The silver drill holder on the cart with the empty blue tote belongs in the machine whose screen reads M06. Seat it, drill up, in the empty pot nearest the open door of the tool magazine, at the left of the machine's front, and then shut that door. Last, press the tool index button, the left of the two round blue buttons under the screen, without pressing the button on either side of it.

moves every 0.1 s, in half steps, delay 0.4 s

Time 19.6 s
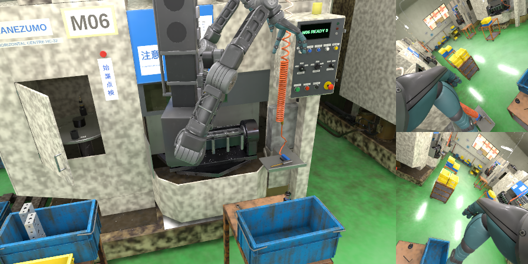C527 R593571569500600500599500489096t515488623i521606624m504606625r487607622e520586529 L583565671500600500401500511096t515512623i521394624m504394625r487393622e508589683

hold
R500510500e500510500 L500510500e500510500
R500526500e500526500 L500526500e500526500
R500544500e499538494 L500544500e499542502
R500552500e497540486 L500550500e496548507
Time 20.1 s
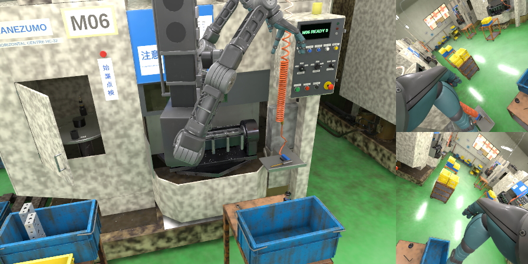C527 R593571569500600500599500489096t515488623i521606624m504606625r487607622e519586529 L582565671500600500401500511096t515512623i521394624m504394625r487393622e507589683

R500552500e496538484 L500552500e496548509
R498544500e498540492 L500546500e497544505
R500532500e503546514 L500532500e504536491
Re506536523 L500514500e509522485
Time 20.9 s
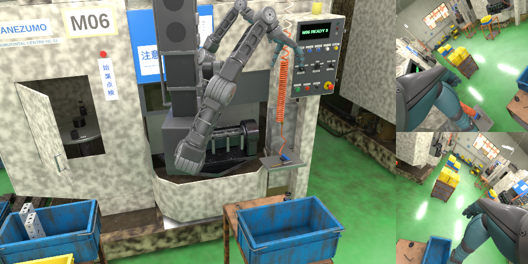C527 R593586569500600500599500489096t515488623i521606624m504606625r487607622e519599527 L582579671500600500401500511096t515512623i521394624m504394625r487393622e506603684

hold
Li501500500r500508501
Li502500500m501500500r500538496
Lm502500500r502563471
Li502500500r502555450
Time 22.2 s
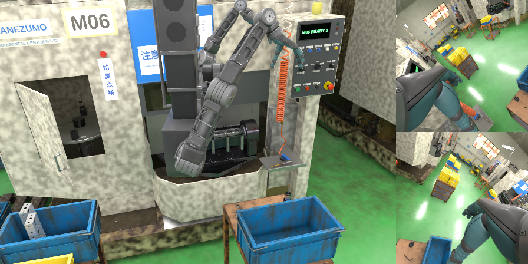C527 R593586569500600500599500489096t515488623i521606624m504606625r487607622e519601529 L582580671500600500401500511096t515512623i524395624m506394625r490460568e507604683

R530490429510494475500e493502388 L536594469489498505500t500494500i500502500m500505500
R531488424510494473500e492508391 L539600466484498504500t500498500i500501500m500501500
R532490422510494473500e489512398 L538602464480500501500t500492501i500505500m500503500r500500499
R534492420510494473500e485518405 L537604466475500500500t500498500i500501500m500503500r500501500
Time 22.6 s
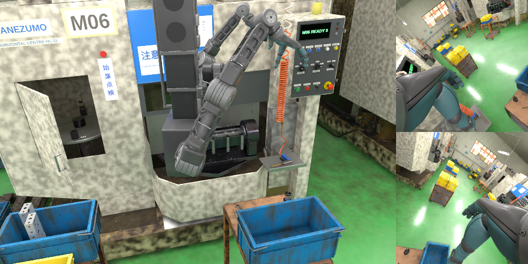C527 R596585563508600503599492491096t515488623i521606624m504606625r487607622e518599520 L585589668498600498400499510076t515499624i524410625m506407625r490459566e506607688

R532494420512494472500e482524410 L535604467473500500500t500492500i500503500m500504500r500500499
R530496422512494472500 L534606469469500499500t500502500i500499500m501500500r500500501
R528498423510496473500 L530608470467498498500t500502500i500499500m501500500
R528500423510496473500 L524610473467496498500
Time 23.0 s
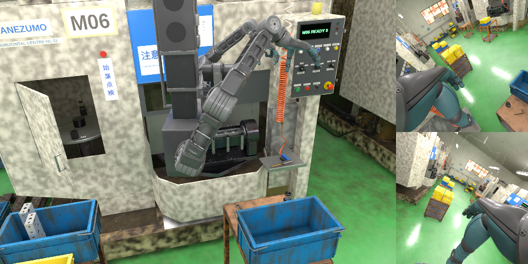C527 R604582547527596511596474494096t515488623i521606624m504606625r487607622e516600498 L593610661496599486400497509067t515494625i524413625m506410625r490459566e506616698

R526502423510494473500 L520610474468494497500
R525506424510494473500 L519612475467494498500
R521510425509496471500 L515614476468492497500
R519512425509496471500 L511614477468492497500
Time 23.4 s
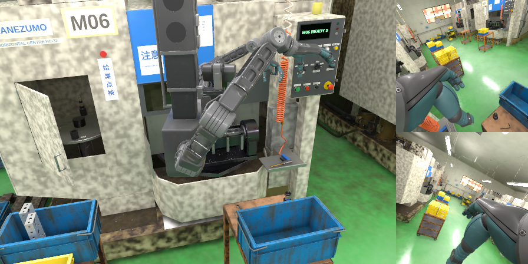C527 R611581531545587519589455495096t515488623i521606624m504606625r487607622e512606480 L600633653497594465400500508066t515493625i524413625m507412625r490460566e507631709

R515516426507496471500e477552440 L509614477470490497500
R513520429508496473500e474554443 L507616478470488497500
R509524430507496471500e474558445 L505618480472488497500e496684476
R506532431507496471500e474566447 L503618481472488497500e471660464
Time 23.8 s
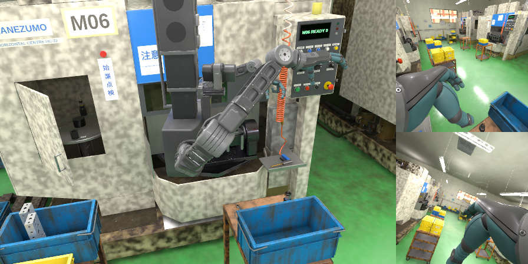C527 R616582515561575527578438494096t515488623i521606624m504606625r487607622e509616464 L604656648501583444400503503067t515494625i524412625m507412625r490460566e509654718

R498538433505496472500e471570449 L500618484474486496500e453636458
R492540434505496472500e466572455 L500616484474484496500e439618453
R486546435503496470500 L500616484474484496500e432600449
R478552437503496470500 L498618484476486496500
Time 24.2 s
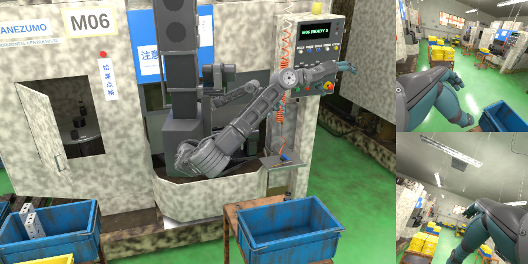C527 R619586500574559532564424493096t515488623i521606624m504606625r487607622e504628452 L606680642508569428400505494067t515494625i524412625m507412625r490460566e511692717

R471556441503496470500 L496620484478484495500
R463556443501496471500 L496618484478484495500
R459554444502496473500 L496618483478484495500
R458552445502498473500 L496618483478482495500
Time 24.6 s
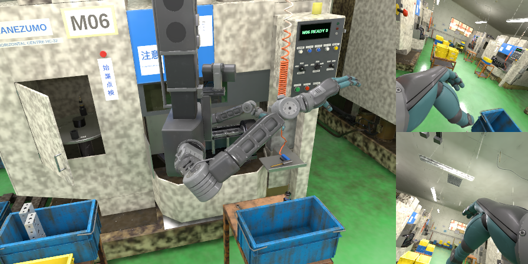C527 R618594486584541536546412492096t515488623i521606624m504606625r487607622e497643442 L606704638518554418402506482067t515494625i524412625m507412625r490460566e499717708

R457548443501498471500 L496620484480482495500
R457542441501498471500 L496618484480482493500
R461534444502498473500 L494608485482484494500
R469522450501498477500 L495594489484486496500e486510479
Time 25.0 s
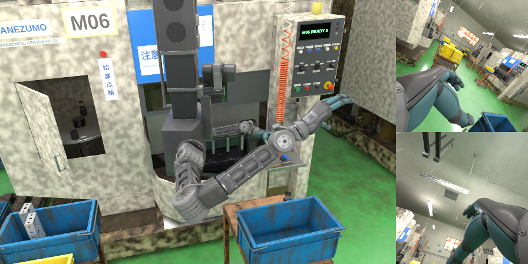C527 R610605474590522538527404492096t515488623i521606624m504606625r487607622e487660436 L606728635530539413405506470067t515494625i524412625m507412625r490460566e484732694

R476514454501498479500 L496584493487486497500e483532440
R478512452501498479500 L498588490487486497500e475556381
R475510442503500477500 L494598485486486495500e478558343
R476506436504500474500 L494604483486484493500e492546335
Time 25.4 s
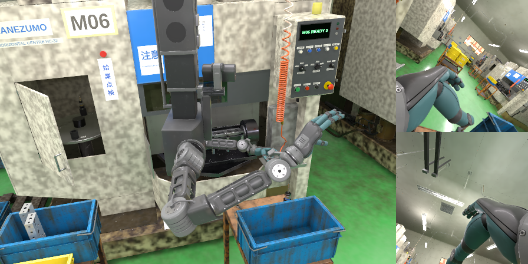C527 R601613462592503539507401492096t515488623i521606624m504606625r487607622e477673435 L605751631542525413409505458067t515494625i524412625m507412625r490460566e476737685

R480502435503498472500 L494608483484482494500e510530349
R482500436504498474500 L494604483484484494500e523518385
R487496446503500479500 L494588485488486495500e528510431
R492496459502500483500 L496566491493490496500e526506465
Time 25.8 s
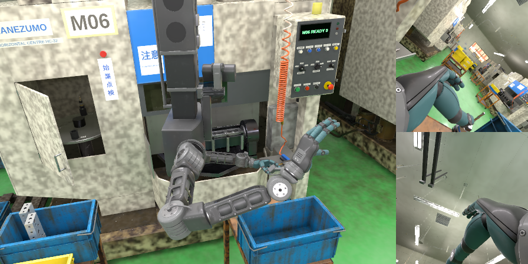C527 R596614451591488539491401490096t515488623i521606624m504606625r487607622e473676436 L605770629551514415414503449067t515494625i524412625m507412625r490460566e471747663

R496498474501500487500 L497544497495492497500e518504483
R498498484502500493500 L500526498
R499498494501500498500 L498512499
R500500498
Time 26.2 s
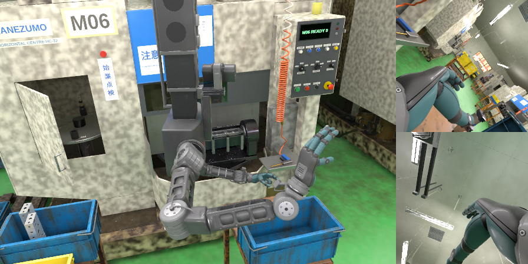C527 R592613438587471540474404488096t515488623i521606624m504606625r487607622e474676435 L604790626561502421421500439067t515494625i524412625m507412625r490460566e475751638

L500500500
hold
L504500493t500492500i500505500m500510500
L514502474t500490500e512502497
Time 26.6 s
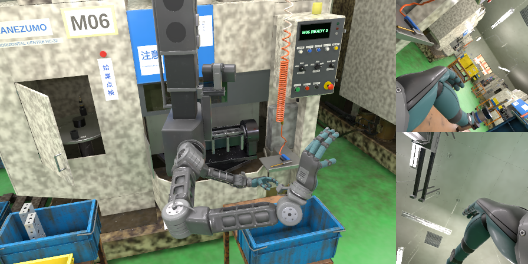C527 R592613435586467540469406488096t515488623i521606624m504606625r487607622e476675435 L604794626563500422422500437067t515494625i524412625m507412625r490460566e478752636

L526504454m500505500e522504497
L537506439t500497500i500505500m500503500e533504494
L541508432t500501500i500501500e540504488
L545506431t500493499i500504500m499506499r500500498e544504487
L544502438t500499500i500501500m500501500r500500499e545504489
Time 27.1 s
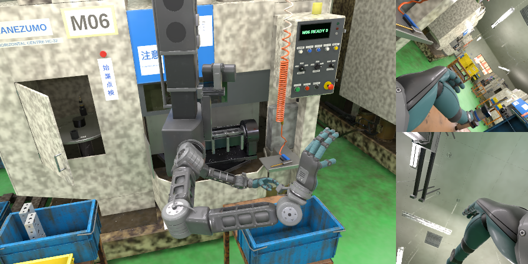C527 R592613435586467540470406488096t515488623i521606624m504606625r487607622e476675435 L606795622563500422422500437053t515487625i524417625m507420625r490460566e479752635

L539500449t500490499i499506500m500504499r500500498e539502490
L530500462t500503500i500501500m500498500r500500501e531500492
L520500474t500503500e524500496
L513500485e514500499
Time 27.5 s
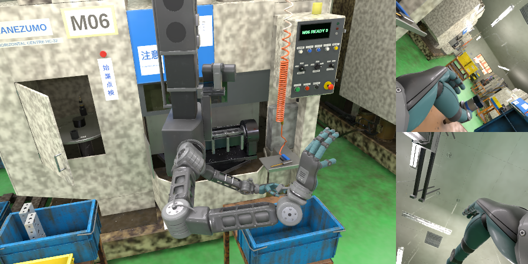C527 R592613435586467540469406488096t515488623i521606624m504606625r487607622e476675435 L615796609563500422422500437046t515483624i524420626m506424625r490460565e487753633

L507500494
hold
hold
hold
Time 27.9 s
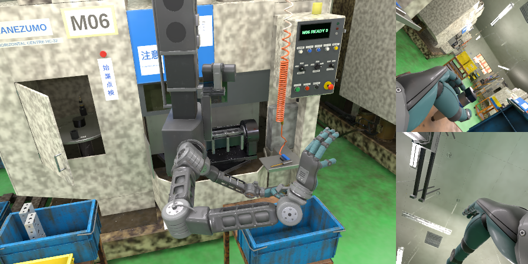C527 R592613435586467540469406488096t515488623i521606624m504606625r487607622e476675435 L621796601563500423423500437046t515483624i524422626m506423625r490460566e494753631

hold
Lt500490500i500510500m500509500
Lt500488500i500512500m500511500
Lt500488500i500513500m500512500
Lt500490500i500506500m500510500
Lt500499500i500500499m500505500
Lt501490497i499506498m500504498r500500499
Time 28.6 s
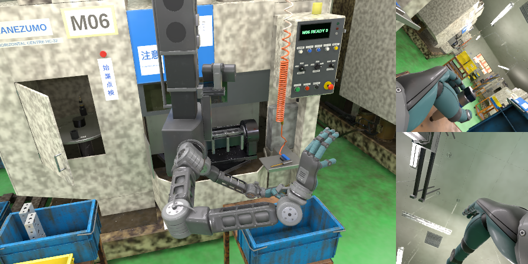C527 R592613435586467540470406488096t515488623i521606624m504606625r487607622e476675435 L621796601563500422422500437044t515483624i524423626m506424625r490460566e495753631

Lt503475491i498514496m499510495r500500497
Lt504463483i497520493m499517491
L500496500r500500497
L499486502t504464484i497521493m499519492r500500497
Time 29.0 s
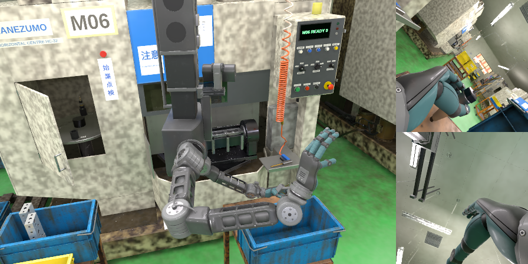C527 R592613435586467540469406488096t515488623i521606624m504606625r487607622e476675435 L621796601563500423423500437024t515473625i524433626m506434626r490460566e495753631

L498470500t504465484e481502515
L496448501t506465484r500500497e473500523
L487436497498498499500t507466485i498519493m500518492r500499497e456498515
L461432493500494500500t507468486e434492498
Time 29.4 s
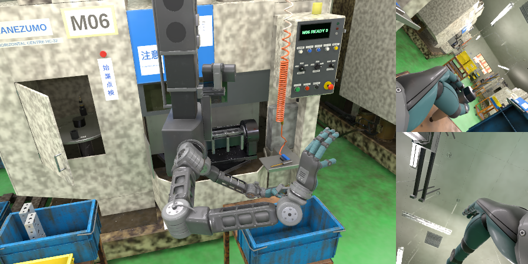C527 R592613435586467540470406488096t515488623i521606624m504606625r487607622e476675435 L621796601563500422422500437020t515470624i523435625m506434625r490460563e495753631

L436438489500492500500t507469487i499518494m500517492r500499497e413486480
L419446489500490500500t506470488i499517494m500516493e403476464
L423458488500490498500t506471488r500499498e412474460
L453474493t506471489i498516495e446480474
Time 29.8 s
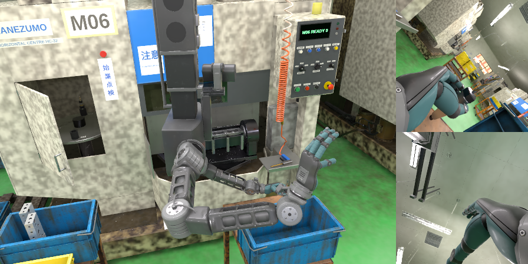C527 R592613436586467540469406488096t515488623i521606624m504606625r487607622e476675435 L619787601564500423423500436020t513470624i522435625m505434625r490459559e489753635

L485488498500498498500t506472489m499515493r500499499e482492492
Li498515495
hold
hold
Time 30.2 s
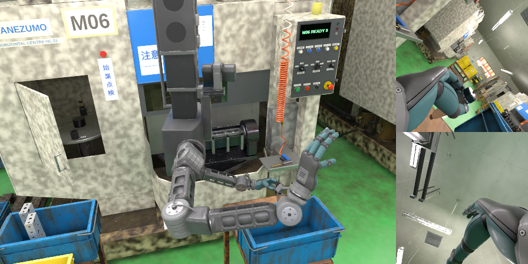C527 R592613435586467540470406488096t515488623i521606624m504606625r487607622e476675435 L604777599569501427427500431021t513471624i524436625m507434625r490458556e470749629

hold
B499500502
B497499507
B494498515
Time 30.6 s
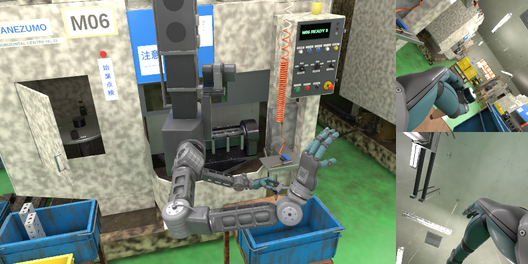C527 R592613435586467540470406488096t515488623i521606624m504606625r487607622e476675435 L602775598569500428428500431021t514471624i524436625m507434625r490457556e468748627

B490497524
B486496534
Lt507472489 B482495543
B478495551
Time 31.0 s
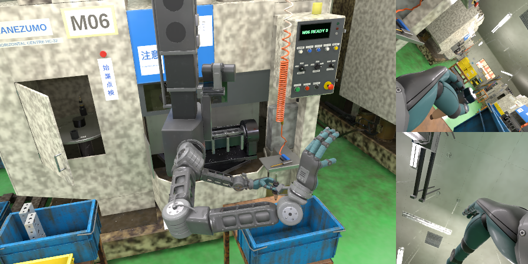C527 R592613436585467540470406487096t515488623i521606624m504606625r487607622e477675435 L602775599570500428428500430021t514471624i524436625m507434625r490457556e467748627

R500500500 L500500500 B474495558
B471495564
B468496570
B465498575
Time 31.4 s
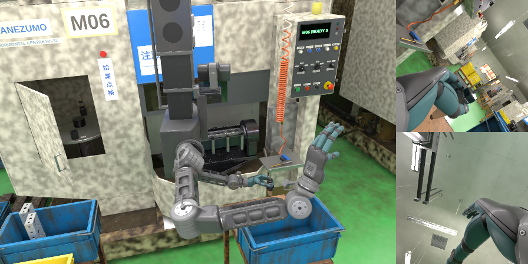C527 R600613446581467548471406485096t515488623i521606624m504606625r487607622e485675434 L594775609576500435435500424021t514471624i524436625m507434625r490457556e457748625

B462500579
B460502582
B459504584
B460506584
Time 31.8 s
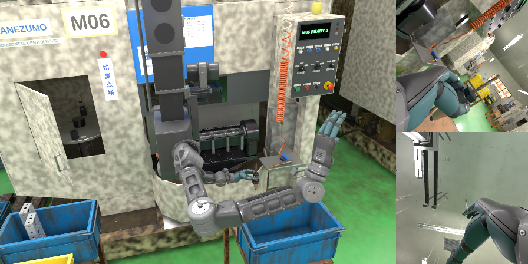C527 R610613469571467562474406480096t515488623i521606624m504606625r487607622e499675437 L574776629587500450450500413021t515471624i524436625m507435625r490457556e437748619

B460509584
B462512583
B464514581
B467514577
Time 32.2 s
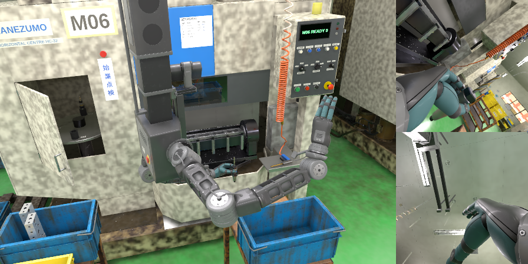C527 R614613505554467577480406474096t515488623i521606624m504606625r487607622e515674447 L542776651596500472472500404021t515471624i524436625m507435625r490457556e411748609

B470515572
B473516567
B477515561
B480514554
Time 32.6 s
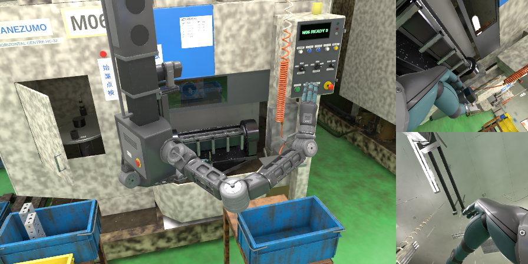C527 R609613545534467588487406470096t515488623i521606624m504606625r487607622e526674464 L503776669600500496496500400021t515471624i524436625m507435625r490457556e386748597

B484513546
B488511538
B491508529
B494505520
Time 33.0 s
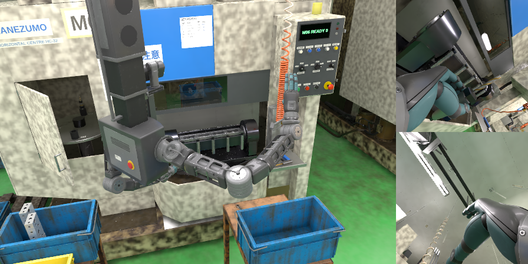C527 R597613579516467593493406468096t515488623i521606624m504606625r487607622e532674483 L468776680599500516516500401021t515471624i524436625m507435625r490457556e369748585

B497503511
hold
hold
hold
